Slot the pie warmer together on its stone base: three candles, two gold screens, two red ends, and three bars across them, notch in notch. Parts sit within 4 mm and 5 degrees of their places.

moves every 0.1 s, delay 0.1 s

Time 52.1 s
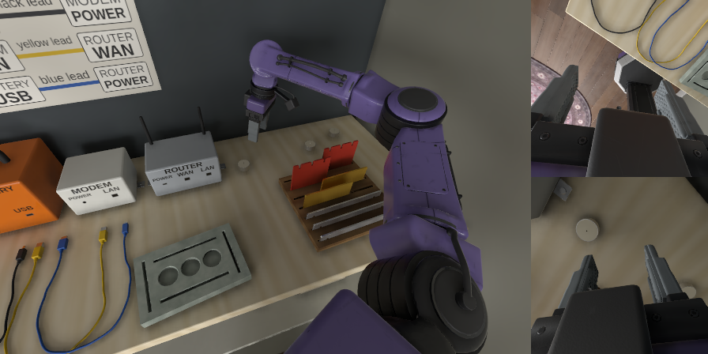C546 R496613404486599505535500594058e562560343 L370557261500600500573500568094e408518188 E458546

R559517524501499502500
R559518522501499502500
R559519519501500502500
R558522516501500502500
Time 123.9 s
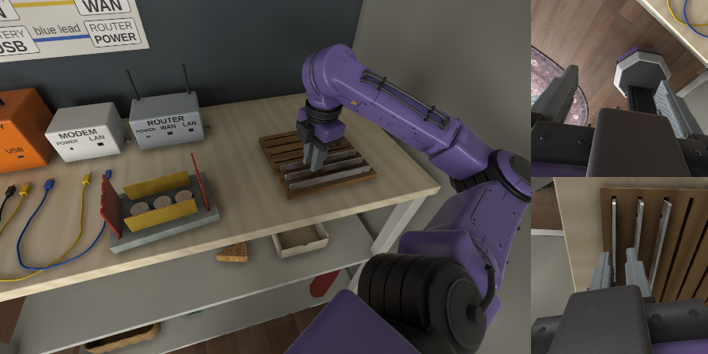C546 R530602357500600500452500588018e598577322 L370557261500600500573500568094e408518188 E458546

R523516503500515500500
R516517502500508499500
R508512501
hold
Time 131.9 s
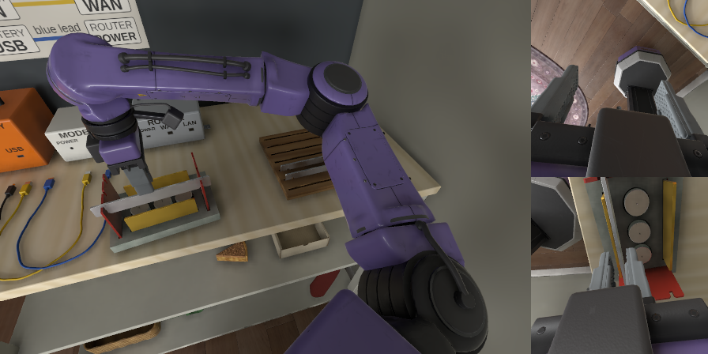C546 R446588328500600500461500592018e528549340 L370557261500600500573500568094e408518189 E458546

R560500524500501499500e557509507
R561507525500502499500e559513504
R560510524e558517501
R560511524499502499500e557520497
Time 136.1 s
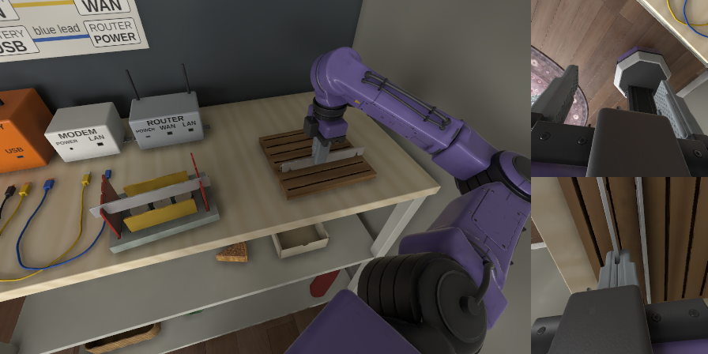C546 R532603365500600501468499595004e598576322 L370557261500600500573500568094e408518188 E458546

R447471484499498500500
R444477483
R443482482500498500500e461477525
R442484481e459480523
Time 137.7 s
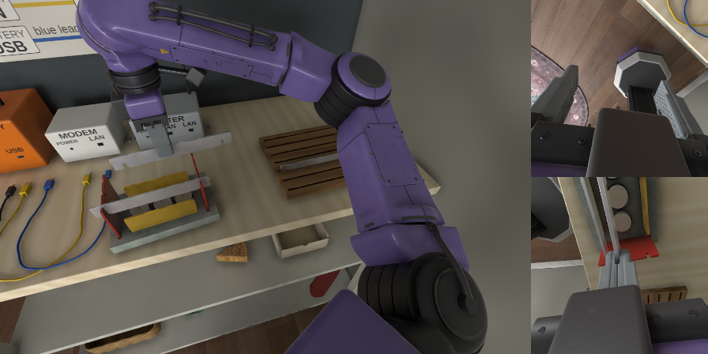C546 R451578339501600500461500592004e531546339 L370557261500600500573500568094e408518188 E458546

R471529493
R486526497
R497516500
hold
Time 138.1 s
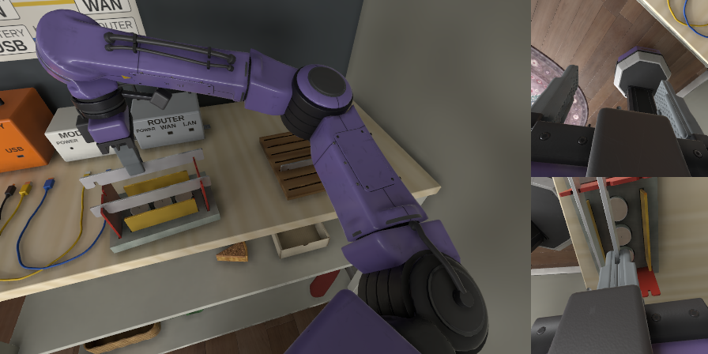C546 R439586335501600500461500592004e520550338 L370557261500600500573500568094e408518188 E458546

hold
hold
hold
R500501500
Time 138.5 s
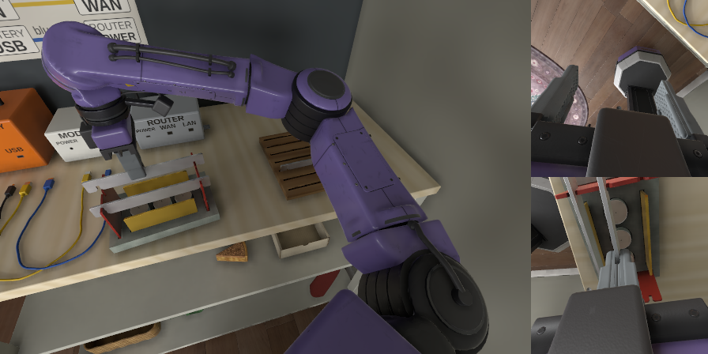C546 R438588335500600500461500592004e520551338 L370557261500600500573500568094e408518188 E458546

R501503500
R501505500
R501506500
R500506500
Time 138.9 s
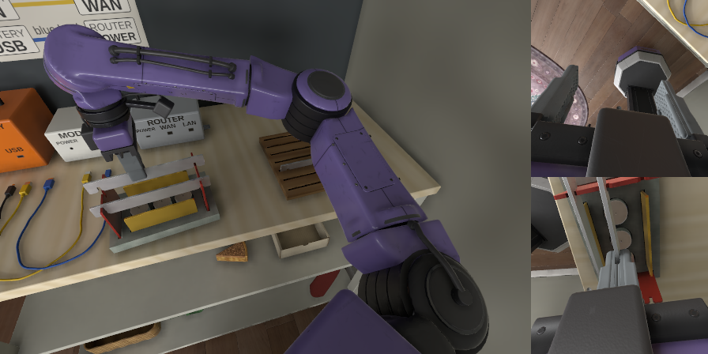C546 R439589335500600500461500592004e521552338 L370557261500600500573500568094e408518188 E458546

R500506500e500507502
R500506500
R501506500
R501506500
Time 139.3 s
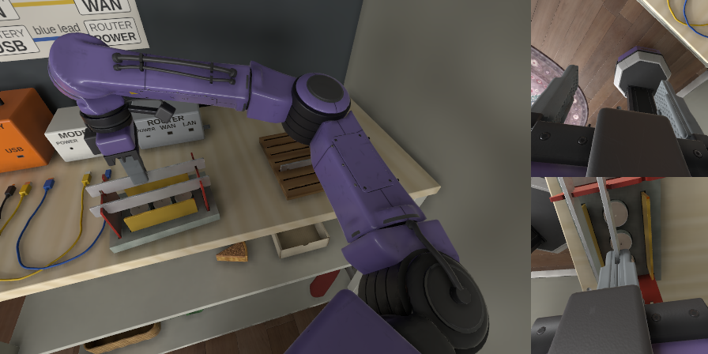C546 R439592335500600500461500592004e521554339 L370557261500600500573500568094e408518188 E458546

R501506499
R500506499
R500506499
R500506500
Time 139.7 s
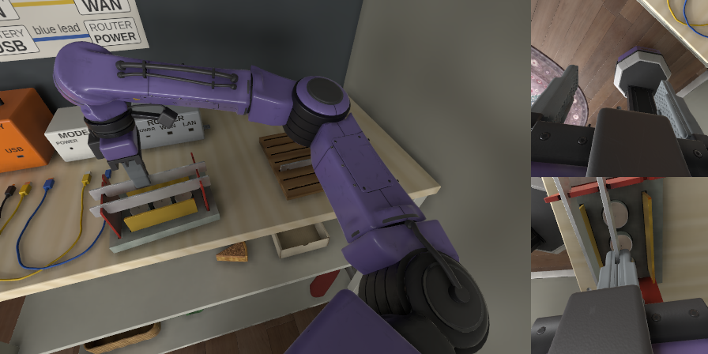C546 R439594335500600500461500592004e521555339 L370557261500600500573500568094e408518188 E458546

R500506500
R500504500
hold
hold
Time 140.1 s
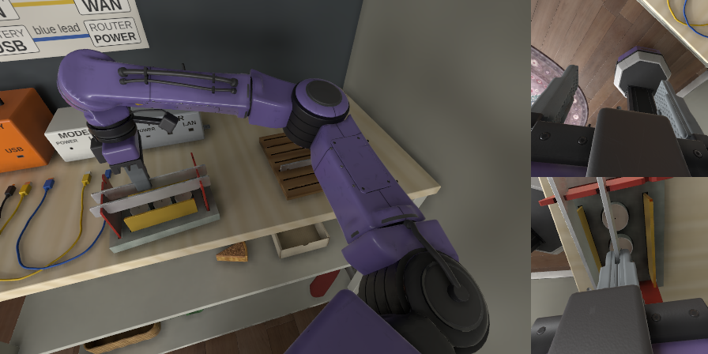C546 R439596335500600500461500592004e521556340 L370557261500600500573500568094e408518188 E458546

R500501499500500500514
hold
hold
hold
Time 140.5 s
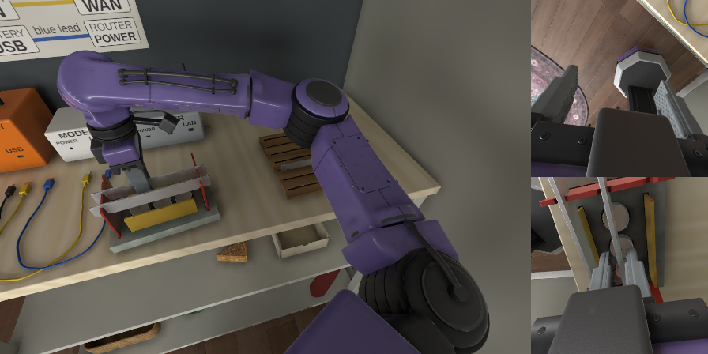C546 R439597335500600500461500592018e521556340 L370557261500600500573500568094e408518188 E458546

R501495500
R501484501
R507473503
R522468508e518486501
R538472515500501500500e534490506
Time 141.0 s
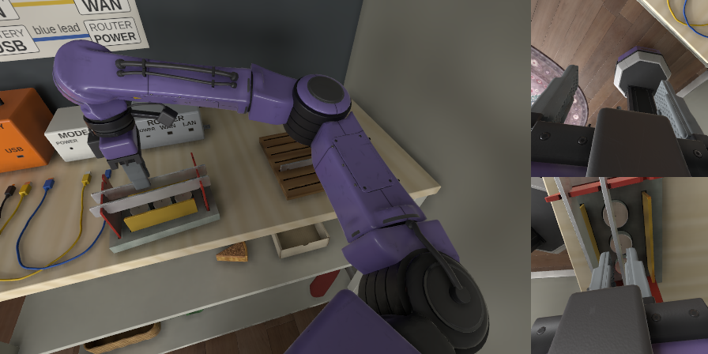C546 R439592335500600500460500592018e522553339 L370557261500600500573500568094e408518188 E458546

R552483521e547497509
R559495524500502500500e555503509
R561505525e557510507
R561509524499502499500e557514504
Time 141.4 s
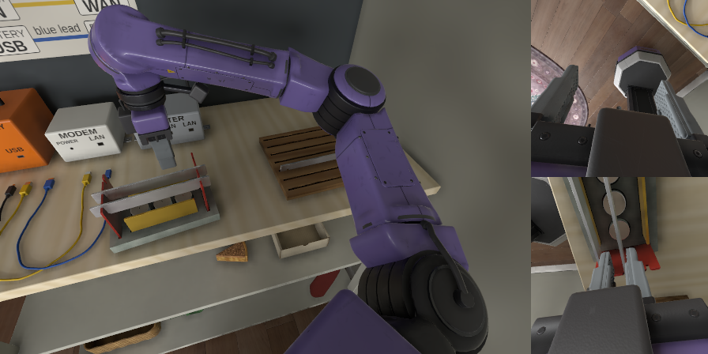C546 R455585342499600501462499592018e537552342 L370557261500600500573500568094e408518188 E458546

R560511524e555516500
R561511524500502499500e554516496
R561512524e553517492
R561512524500501499500e551519489
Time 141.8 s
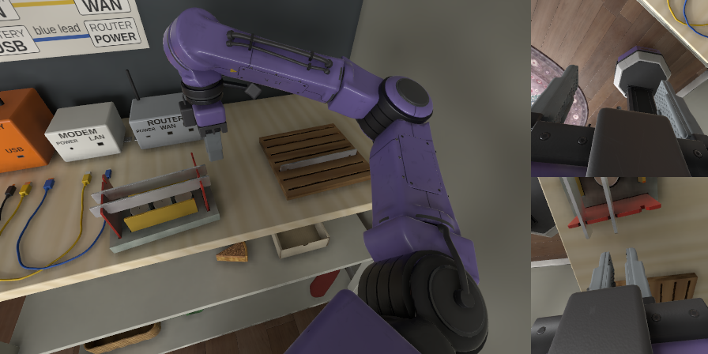C546 R477588351499600500464500593018e557557343 L370557261500600500573500568094e408518188 E458546

R561512524499501499500
R561512524
R561511524500502499500
R561512524
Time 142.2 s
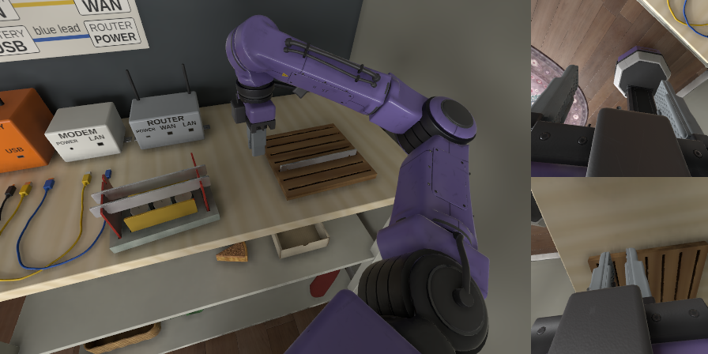C546 R498592360499600500465500594018e575564338 L370557261500600500573500568094e408518188 E458546

R560514524500502499500
R558519524
R554524522500502499500
R546528518
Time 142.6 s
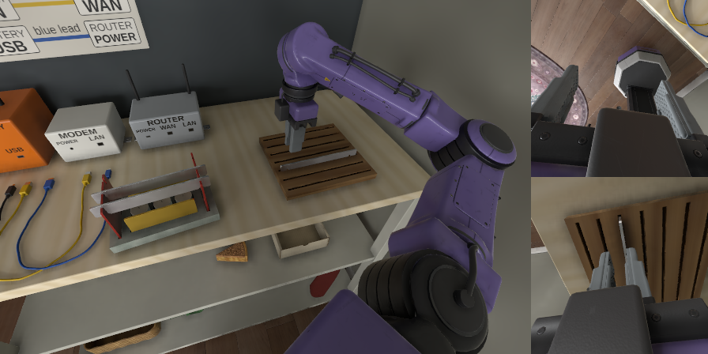C546 R522598370499600500467500594018e592571329 L370557261500600500573500568094e408518188 E458546

R531527512
R516522506
R505513502
hold
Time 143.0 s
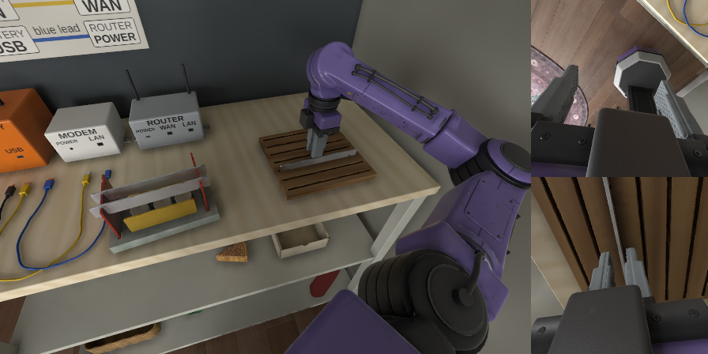C546 R532607374500600500468500595018e596574325 L370557261500600500573500568094e408518188 E458546

hold
hold
R500504500
R500509500
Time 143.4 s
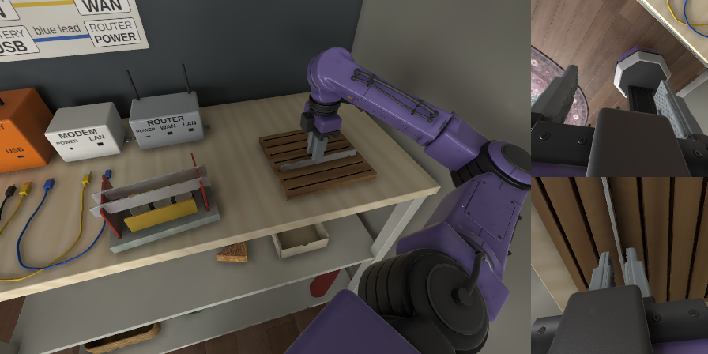C546 R533608374500600500468500595018e596574324 L370557261500600500573500568094e408518188 E458546

R500512500
R500512500
R500512500
R500511500
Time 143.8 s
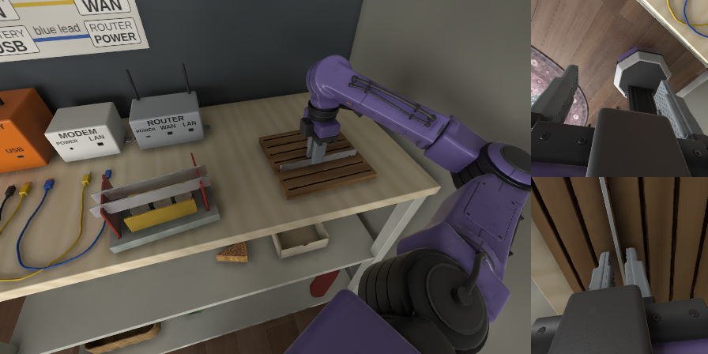C546 R533612374500600500468500595018e597575324 L370557261500600500573500568094e408518188 E458546

R500508500
hold
hold
R500499500500500500482
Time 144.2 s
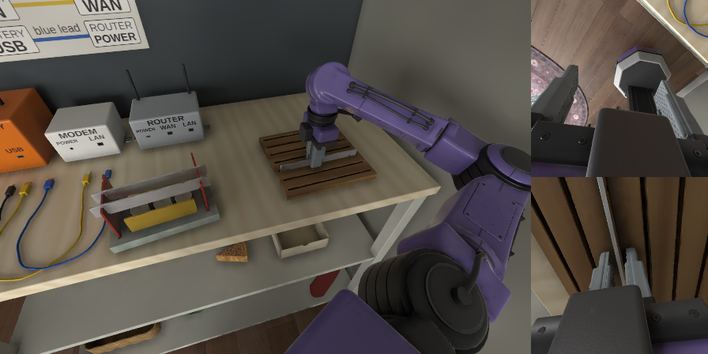C546 R533615374500600500468500595018e597575323 L370557261500600500573500568094e408518188 E458546

hold
hold
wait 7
R500486499
R497473499
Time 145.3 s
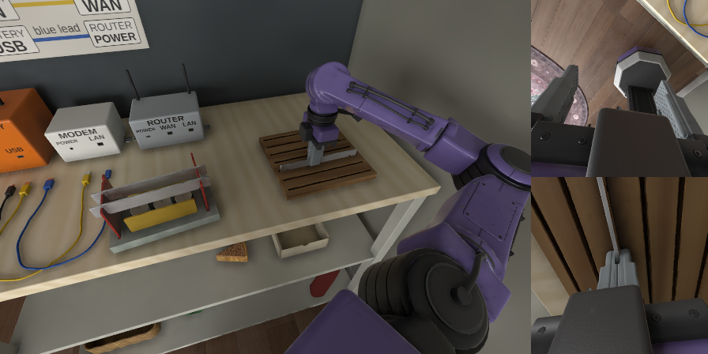C546 R532615374500600500468500595004e597575323 L370557261500600500573500568094e408518188 E458546

R488458496
R476453492
R462456488500499500500
R453463486
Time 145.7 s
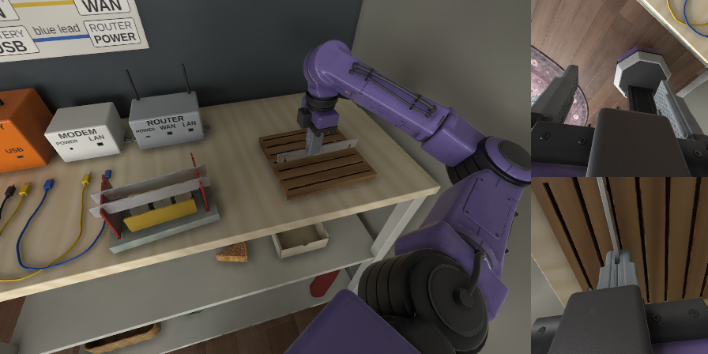C546 R529603373500600500468500595004e594573326 L370557261500600500573500568094e408518188 E458546

R446472484500498500500
R444478483e462483524
R442482482
R442485482500499500500
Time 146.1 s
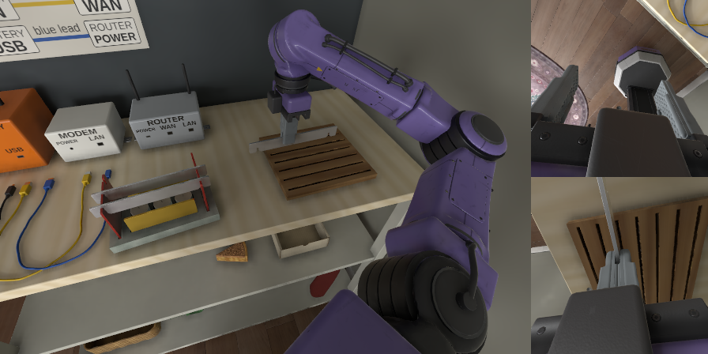C546 R511591367500600500466500594004e582566335 L370557261500600500573500568094e408518188 E458546

R441485481500498501500
R441485482
R441485482
R442486482500499500500e449483508
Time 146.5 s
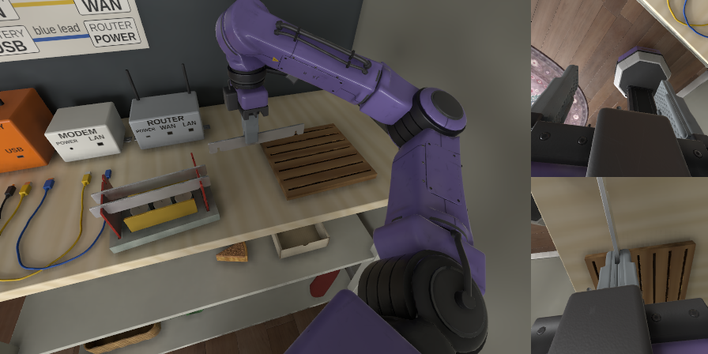C546 R490586361500600500465500594004e566559341 L370557261500600500573500568094e408518188 E458546

R441486482501498500500e447485505
R441485482e446486501
R441486482500498501500
R441487482500499501500
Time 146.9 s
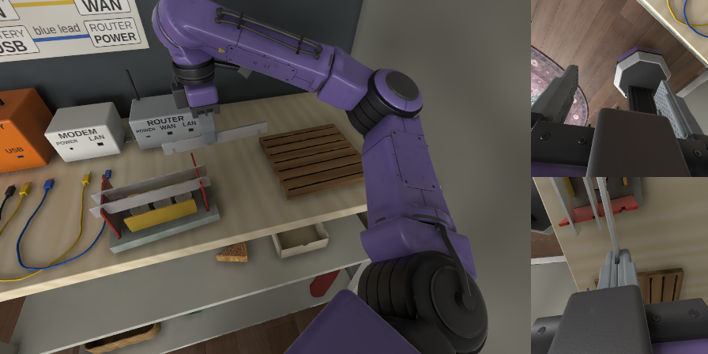C546 R468581354501600500463500593004e547553343 L370557261500600500573500568094e408518188 E458546

R441491482
R442498482501499501500e445495487
R447511484e451506489
R455523487e460515492
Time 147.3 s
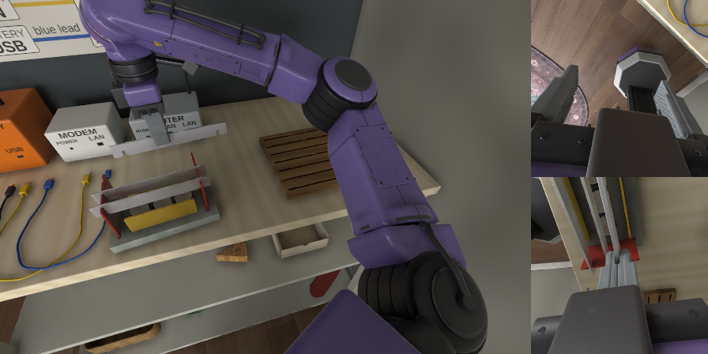C546 R445577346501600500462500592004e522548338 L370557261500600500573500568094e408518188 E458546

R471528493500499501500
R487525497
R497516500
hold
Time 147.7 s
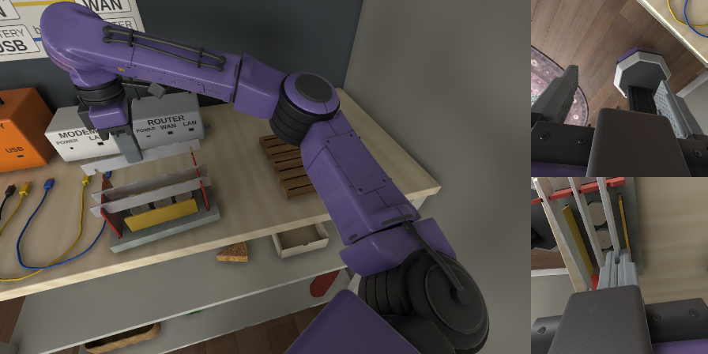C546 R435586343500600500461500592004e516553337 L370557261500600500573500568094e409518188 E458546

hold
hold
hold
R501501501
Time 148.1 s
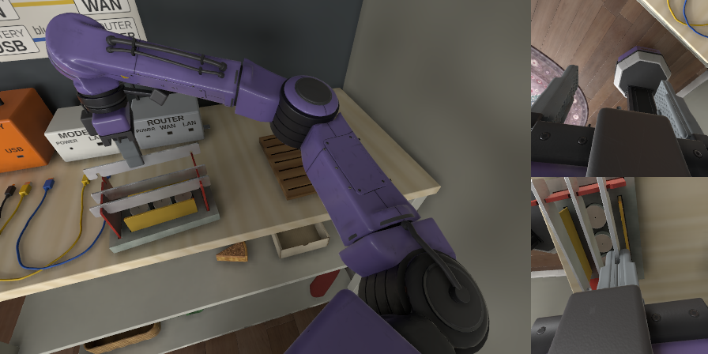C546 R435588343500600500461500592004e516554337 L370557261500600500573500568094e408518188 E458546

R501503501501500500500
R501505500
R500506500
R500506500
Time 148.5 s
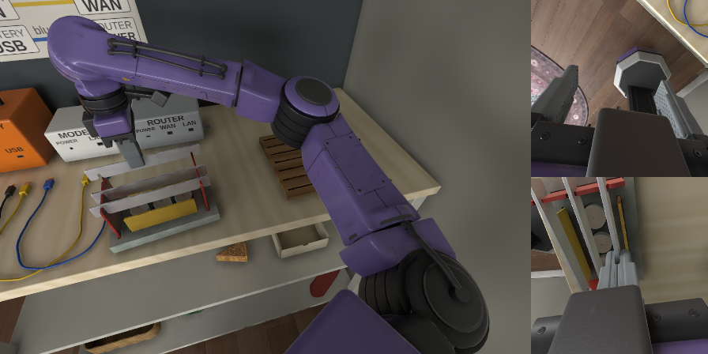C546 R435589343500600501461499592004e516554337 L370557261500600500573500568094e408518188 E458546

R501506500
R501506500
R501506500
R500506499
